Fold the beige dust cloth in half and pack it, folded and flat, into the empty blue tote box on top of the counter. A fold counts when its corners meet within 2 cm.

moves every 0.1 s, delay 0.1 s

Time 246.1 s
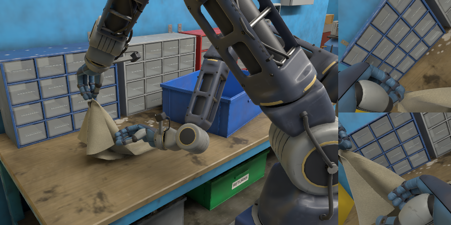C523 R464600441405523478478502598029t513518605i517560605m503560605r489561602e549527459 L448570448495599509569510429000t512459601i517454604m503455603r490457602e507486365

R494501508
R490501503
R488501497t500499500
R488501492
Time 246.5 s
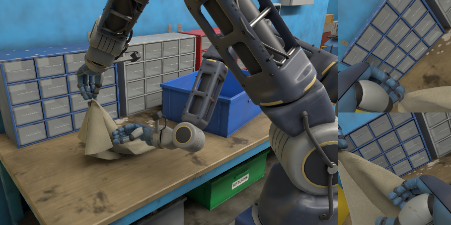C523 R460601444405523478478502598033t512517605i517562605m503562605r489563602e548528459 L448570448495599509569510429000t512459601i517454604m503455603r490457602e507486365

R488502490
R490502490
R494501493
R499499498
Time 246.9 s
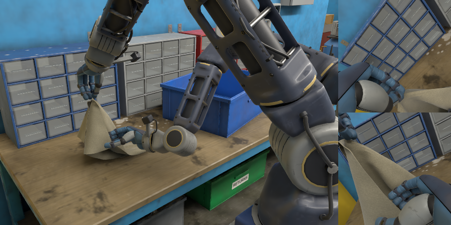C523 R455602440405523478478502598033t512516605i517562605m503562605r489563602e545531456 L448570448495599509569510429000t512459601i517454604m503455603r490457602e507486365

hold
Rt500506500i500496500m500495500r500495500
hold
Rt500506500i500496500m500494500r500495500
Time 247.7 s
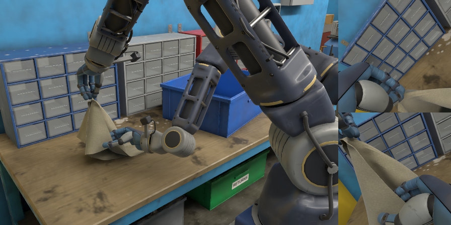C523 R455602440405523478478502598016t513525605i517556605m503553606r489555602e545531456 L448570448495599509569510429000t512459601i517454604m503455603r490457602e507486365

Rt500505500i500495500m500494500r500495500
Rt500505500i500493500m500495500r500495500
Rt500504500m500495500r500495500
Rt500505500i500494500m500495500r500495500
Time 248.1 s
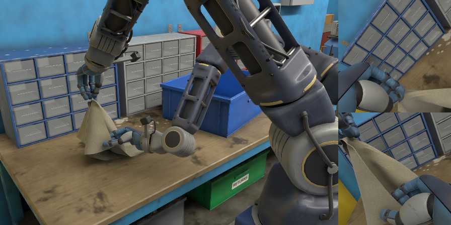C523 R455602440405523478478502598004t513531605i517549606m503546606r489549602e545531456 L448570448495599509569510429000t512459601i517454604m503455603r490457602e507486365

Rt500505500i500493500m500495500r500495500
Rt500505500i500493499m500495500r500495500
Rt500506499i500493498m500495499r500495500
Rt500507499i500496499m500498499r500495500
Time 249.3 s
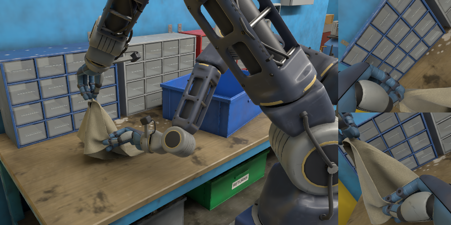C523 R455602440405523478478502598000t513538605i524542605m502538605r489538602e545531456 L448570448495599509569510429000t512459601i517454604m503455603r490457602e507486365

Rm502494497
hold
hold
hold
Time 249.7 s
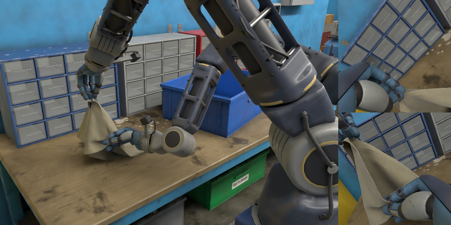C523 R455602440405523478478502598000t513538605i524542606m504539606r489538602e545531456 L448570448495599509569510429000t512459601i517454604m503455603r490457602e507486365

hold
hold
hold
hold
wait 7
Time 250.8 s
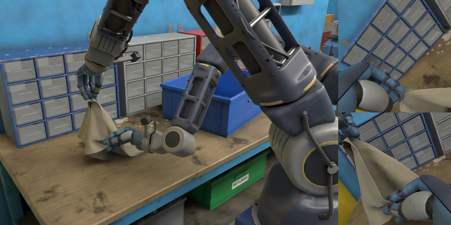C523 R455602440405523478478502598000t513538605i524542606m504540606r489538602e545531456 L448570448495599509569510429000t512459601i517454604m503455603r490457602e507486365

hold
hold
hold
hold
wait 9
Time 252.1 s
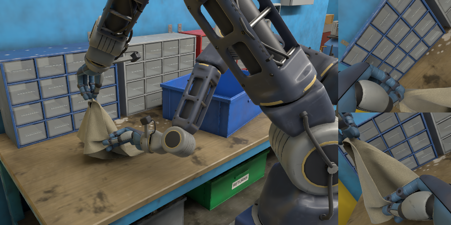C523 R455602440405523478478502598000t513538605i524542606m504540606r489538602e545531456 L448570448495599509569510429000t512459601i517454604m503455603r490457602e507486365

hold
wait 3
R502497500 Lt502493497i500508497
R503495501 Lt502503501i500501499m500497501r500495501
R504492502 L500497498t501515504i500492501m500490502r500488500
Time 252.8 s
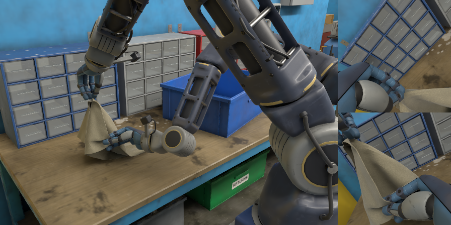C523 R456601440405523478478502598000t513538605i524542605m504540606r489538602e545530457 L448570448495599509569510429000t512459601i518454604m503455604r490456602e507486365

R505489504 L498497497t501516504m500491502r500494499
R507487506502499497500 L496497494502500498500t500516503i500491501m500491501r500493499
R509484508504498493500 L495498490504499497500t500508501m500496500r500494500
R512479511506498489500 L493498485506499495500t500506500i500496500m500496500r500493501
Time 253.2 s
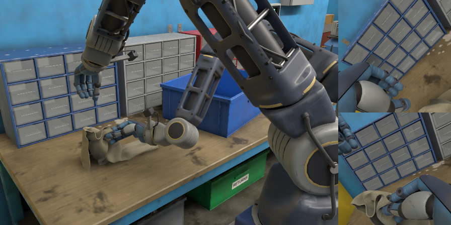C523 R458596443407528477477500597000t513538605i524542605m504540606r489538602e549522457 L446569445497599512570510429019t513476605i518444605m503444605r490446601e504487360

R515474516508497487500 L492497483507499493500t500504500i500496500m500497500r500494501
R515472517509496486500 L489496481508498493500
R516472517509496485500 L489496481509499492500t500504500i500497500m500497500r500497500e479525460
R515472515508496485500 L489498477510499490500e475537451
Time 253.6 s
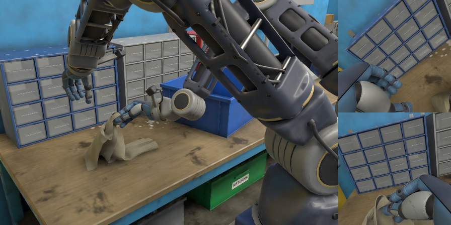C523 R465585450416550478471493595000t513538605i524542605m504540607r489538602e561502451 L441568438508597523572511432027t513480605i518440605m503441605r490440602e496495344

R513474514508496487500 L488499475511498490500t500502500e478541451
R508484508505498492500e509478478 L493498484508498494500e488526470
R503494502e496488478 L498498495
Re491493479 L501499499
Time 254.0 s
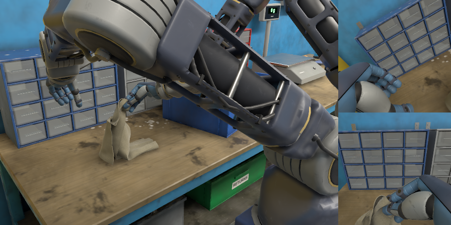C523 R469579454424562480467490594000t513538605i524542605m504541607r489538602e566492441 L438567432516592534575511435030t513482605i518439605m503439605r490439602e490507330

Re491495480
Re491496480
Re491497480
Re492497480 Li500499500r500499500
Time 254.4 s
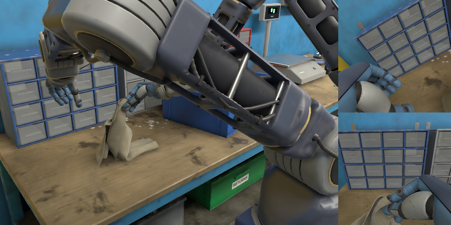C523 R469579454424562479467490594000t513538605i523542605m504541607r489538602e562490432 L438568431516593534575511435030t513482605i518439605m503439605r490439602e490507330

R504491503502499497500e499492479 L499501493503500497500t500502500i500498500m500498500r500498500
R508480508505498491500e511485479 L496505482509499492500e489534469
R508474510507497489500e516484482 L496507478513498489500t500501500e488549460
R507476509507497489500 L499508481513497488500e490552464
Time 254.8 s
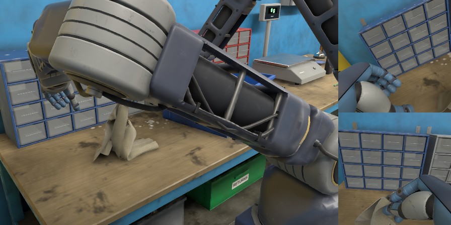C523 R471572458432571482463488592000t513538605i523542605m504541607r489538602e565484423 L437569426525586545577510437033t512484605i518438605m503437605r490437602e487519319

R506478508507497489500 L502509484513498488500e493552469
R505478507507497489500 L503511484513498488500e496553472
R504478506506498489500 L505513485513498488500e500551475
R503478505506498489500 L507514486513498488500
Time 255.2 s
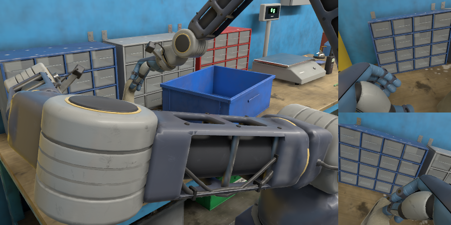C523 R473564461446583487457486589000t513538605i523542605m504541607r489538602e569480415 L438574419538569562581507442034t512484605i518438605m503437605r490437602e486542306

R503475506507497489500 L507513489512498490500
R503471506508496487500 L507510492509498492500e505540488
R503468507508496486500 L506509493507499493500
R503466508509496485500 L506509493507499494500
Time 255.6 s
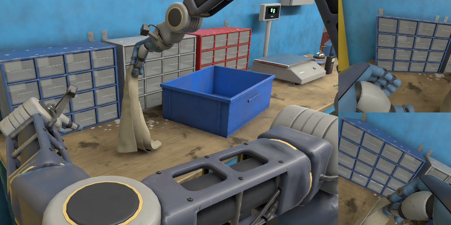C523 R475552464464593494449486585000t513538605i523542605m504541607r489538602e567480402 L441579416545553572583504445034t512484605i518438605m503437605r490437602e488559300

R503466508510497485500 L506508493507499494500
R503467507509497485500 L506509494507499494500
R503467508509496485500 L505509494506499494500
R504468508509496486500 L505508494506499494500
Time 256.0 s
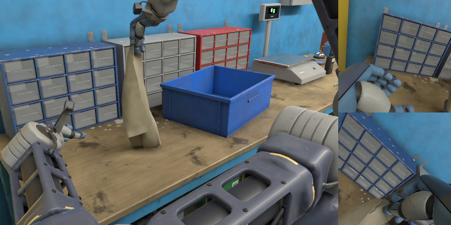C523 R476537468486599506441487579000t513538605i524542605m504541607r489538602e565482398 L443583413548541578585502447034t512484605i518438605m503437605r490437602e491570297

R503472506508497488500 L505507495506499495500
R503477505506498489500 L505505495505499496500
R503483504504498492500 L504503496503499497500
R501490502503499496500 L503502498502500498500
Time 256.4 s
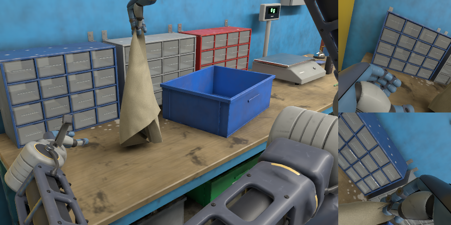C523 R477527471502599515436490576000t513538605i523542605m504541607r489538602e562484398 L444586411549532581586500448034t512484605i518438605m503437605r490437602e494578296

R501494501502500498500
hold
hold
hold
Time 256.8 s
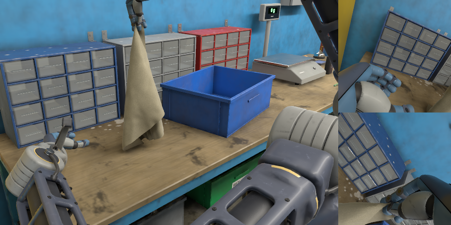C523 R477526471504598517435489576000t513538605i523542605m504541607r489538602e561484398 L445586411549531581586500448034t512484605i518438605m503437605r490437602e494579296

hold
hold
hold
hold
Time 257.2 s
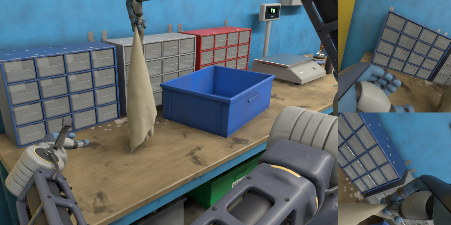C523 R477526471504598517435489576000t513538605i523541605m504541607r489538602e561484398 L445586411549531581586500448034t512484605i518438605m503437605r490437602e494579296

hold
hold
hold
hold
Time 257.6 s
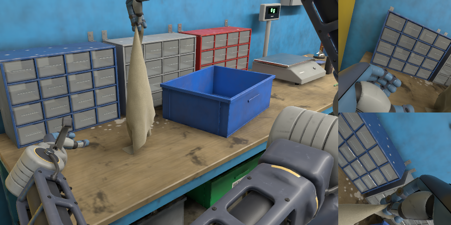C523 R477526471504598517435489576000t513538605i523541605m504541607r489538602e561484398 L445586411549531581586500448034t512484605i518438605m503437605r490437602e494579296

hold
hold
hold
hold
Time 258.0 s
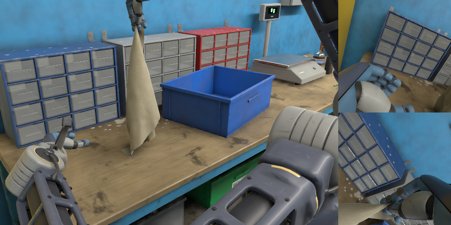C523 R477526471504598517435489576000t513538605i523541605m504541607r489538602e561484398 L445586411549531581586500448034t512484605i518438605m503437605r490437602e494579296

hold
hold
hold
hold
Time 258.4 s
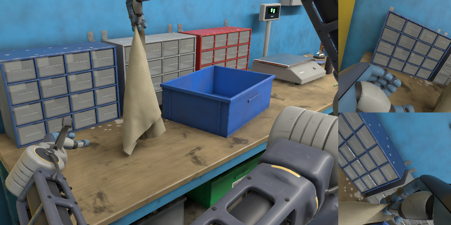C523 R477526471504598517435489576000t513538605i523541605m504540606r489538602e561484398 L445586411549531581586500448034t512484605i518438605m503437605r490437602e494579296

hold
hold
hold
hold
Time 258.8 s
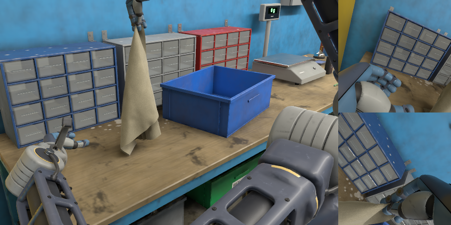C523 R477526471504598517435489576000t513538605i523541605m504540606r489538602e561484398 L445586411549531581586500448034t512484605i518438605m503437605r490437602e494579296

hold
hold
hold
hold
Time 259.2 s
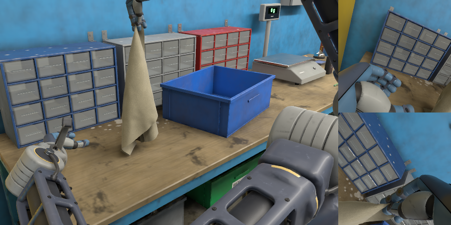C523 R477526471504598517435489576000t513538605i523541605m504540606r489538602e561484398 L445586411549531581586500448034t512484605i518438605m503437605r490437602e494579296

hold
hold
hold
hold
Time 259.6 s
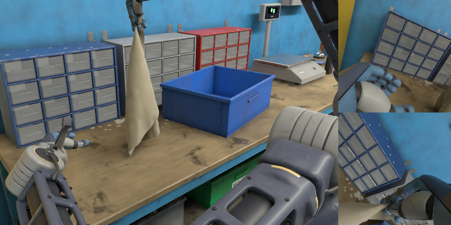C523 R477526471504598517435489576000t513539605i523541605m504540606r489538602e561484398 L445586411549531581586500448034t512484605i518438605m503437605r490437602e494579296

hold
hold
hold
hold
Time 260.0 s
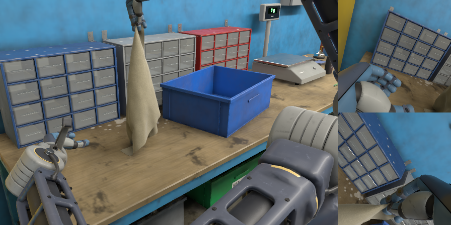C523 R477526471504598517435489576000t513539605i523541605m504540606r489538602e561484398 L445586411549531581586500448034t512484605i518438605m503437605r490437602e494579296

hold
hold
hold
hold
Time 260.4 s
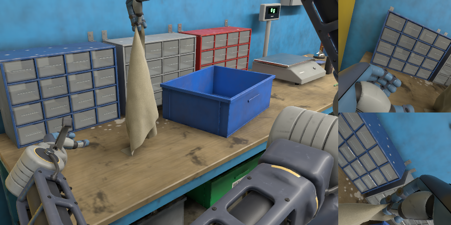C523 R477526471504598517435489576000t513539605i523541605m504540606r489538602e561484398 L445586411549531581586500448034t512484605i518438605m503437605r490437602e494579296

hold
hold
hold
hold
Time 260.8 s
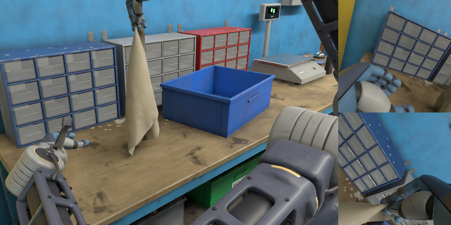C523 R477526471504598517435489576000t514539605i523541605m504540606r489538602e561484398 L445586411549531581586500448034t512484605i518438605m503437605r490437602e494579296

hold
hold
hold
hold
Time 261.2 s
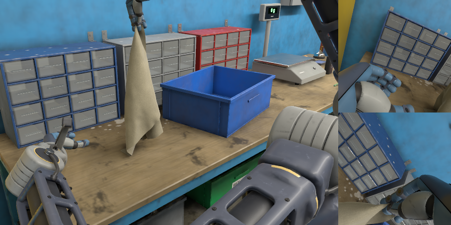C523 R477526471504598517435489576000t514539605i523541605m504540606r489538602e561484398 L445586411549531581586500448034t512484605i518438605m503437605r490437602e494579296

hold
hold
hold
hold
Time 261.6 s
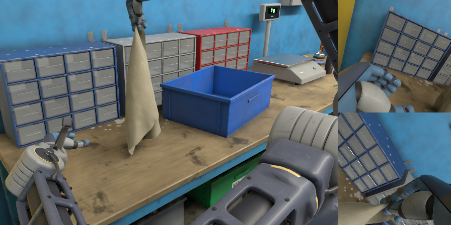C523 R477526471504598517435489576000t514539605i523541605m504540606r489538602e561484398 L445586411549531581586500448034t512484605i518438605m503437605r490437602e494579296

hold
hold
hold
hold
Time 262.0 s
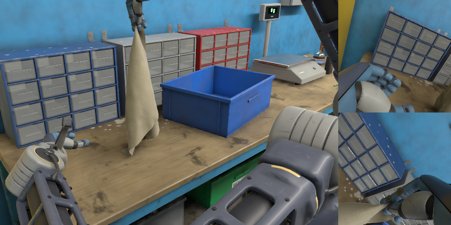C523 R477526471504598517435489576000t514539605i523541605m504540606r489538602e561484398 L445586411549531581586500448034t512484605i518438605m503437605r490437602e494579296

hold
hold
hold
hold
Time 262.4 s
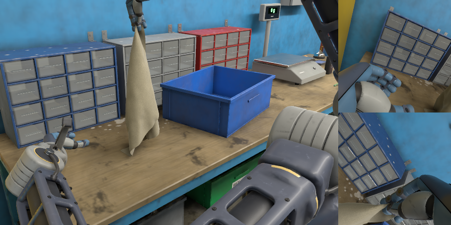C523 R477526471504598517435489576000t514539605i523541605m504540606r489538602e561484398 L445586411549531581586500448034t512484605i518438605m503437605r490437602e494579296

hold
hold
hold
hold
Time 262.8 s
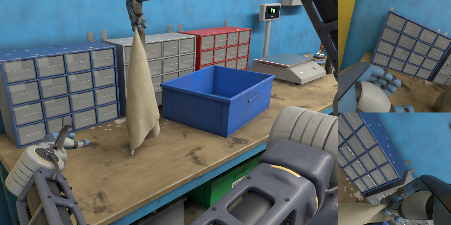C523 R477526471504598517435489576000t514539605i523541605m504540606r489538602e561484398 L445586411549531581586500448034t512484605i518438605m503437605r490437602e494579296

hold
hold
hold
hold
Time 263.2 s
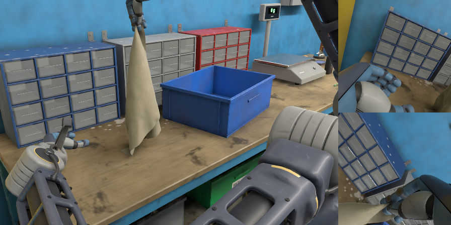C523 R477526471504598517435489576000t514539605i523541605m504540606r489538602e561484398 L445586411549531581586500448034t512484605i518438605m503437605r490437602e494579296

hold
hold
hold
hold
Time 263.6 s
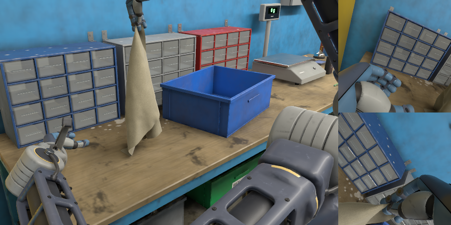C523 R477526471504598517435489576000t514539605i523541605m504540606r489538602e561484398 L445586411549531581586500448034t512484605i518438605m503437605r490437602e494579296

hold
hold
hold
hold
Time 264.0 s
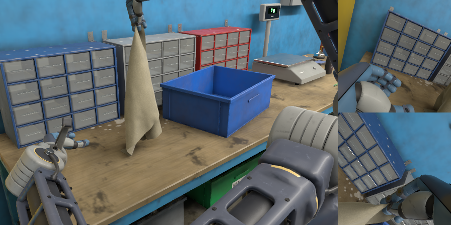C523 R477526471504598517435489576000t514539605i523541605m504540606r489538602e561484398 L445586411549531581586500448034t512484605i518438605m503437605r490437602e494579296

hold
R503497500500498500500
R504495499501497501500
R507492499502496502500
R508489499502493502500
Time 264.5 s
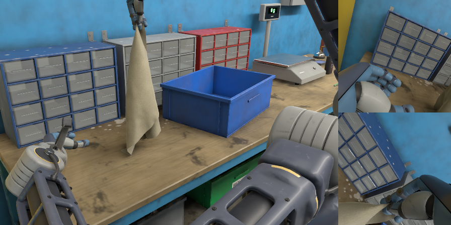C523 R479524471502598519432487573000t514539605i523541605m504540606r489538602e564482398 L445586411549531581585500448034t512484605i518438605m503437605r490437602e494579296

R510486499502490502500
R512485498502488503500
R514485499502486504500
R515484499502484504500
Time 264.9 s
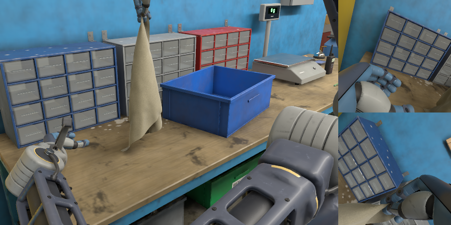C523 R483518471494597521421482559000t514539605i523541605m504540606r489538602e575477402 L445586411549531581585500448034t512484605i518438605m503437605r490437602e494579296

R515484498502482503500
R516485498502481503500
R516487499501481503500
R516488499501482503500
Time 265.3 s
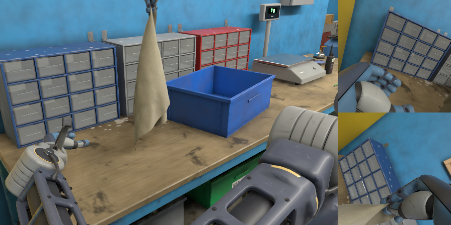C523 R489512470483596521409477534000t514539605i523541605m504540606r489538602e587473407 L445586411549531581585500448034t512484605i518438605m503437605r490437602e494579296

R515491499501481502500
R515495499500481501500
R514498500500481501500
R513498499500481501500
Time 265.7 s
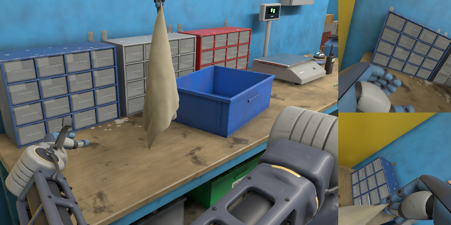C523 R494510470476596516404474507000t513539605i523541605m504540606r489538602e592472410 L445586411549531581585500448034t512484605i518438605m503437605r490437602e494579296

R511498499500481500500
R510499500500481500500
R508500500500481500500
R506499500500481500500
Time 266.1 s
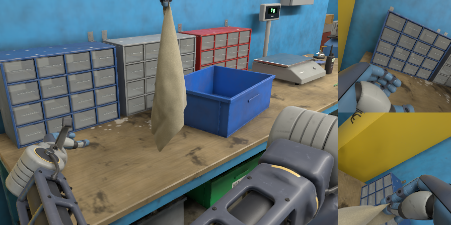C523 R498510470472596508406474478000t513539605i523541605m504540606r489538602e589473414 L445586411549531581586500448034t512484605i518438605m503437605r490437602e494579296

R504499500500481500500
R502499500500481500500
R502500500500482500500
R501500501500483500500
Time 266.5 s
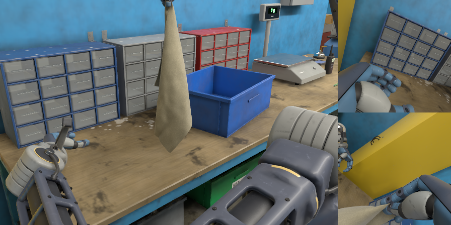C523 R499510470471596500416474452000t513539605i523540605m504540606r489538602e583476421 L445586411549531581586500448034t512484605i518438605m503437605r490437602e494579296

R500501500500484500500e481509515
R498504499500486500500
R495507497500489500500
R493510497500492499500 L501500499
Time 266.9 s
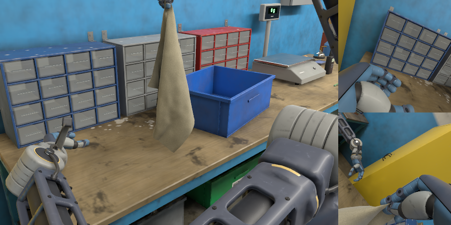C523 R497512469472596494428474435000t513539605i523540605m504540606r489538602e576480427 L445586411549531581586500448034t512484605i518438605m503437605r490437602e494579296

R490513494500494499500 L501501500
R488515493501496499500 L500502502t500501500
R486518492501498499500 L500504503
R484520491 L500507504i500499500m500499500r500499500
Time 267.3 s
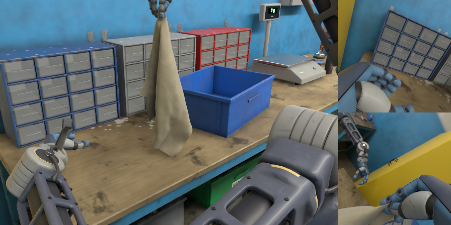C523 R492519467474596493432476430000t514539605i523540605m504540606r489538602e571483428 L444588412549531581586500448034t512484605i518438605m503437605r490437602e494580296

R483521490501500500500 L500508505500501501500
R482521489501500499500 L500509506499501501500t500501500i500499500r500499500
R482522489501500499500 L499511507499501500500
R481523488502500499500 L499512507499501500500i500499500m500499500r500499500
